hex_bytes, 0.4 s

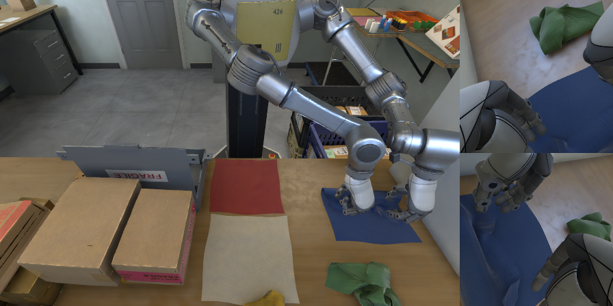R 345 617 423, -19 91 37, 41 42 -81, 12, tips 15 30 134, 17 70 135, 7 47 80, -11 43 71. L 489 618 411, -4 91 42, -9 -42 90, 24, tips 15 -31 134, 25 -71 135, 7 -70 135, -11 -71 131. Base. Camera 682, -1 69 72, 100 1 0

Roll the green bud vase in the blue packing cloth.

75D5F872A640811854DC07FC7F38008038158008008008008008008008459966F6A707E685FB6B7FA8188008007E98008017D88007FF7DD801800800800
